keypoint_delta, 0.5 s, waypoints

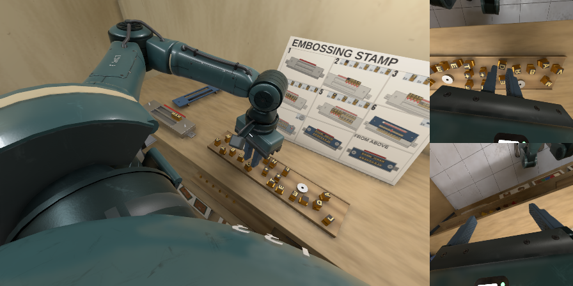R 438 180 -236, 0 100 0, -65 0 76, 110. L 100 385 300, 0 100 0, -56 0 83, 19. Base. Head 49 47. Camera 438, 0 73 68, 100 0 0

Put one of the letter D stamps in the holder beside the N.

R500500500 L500520501 B500500500
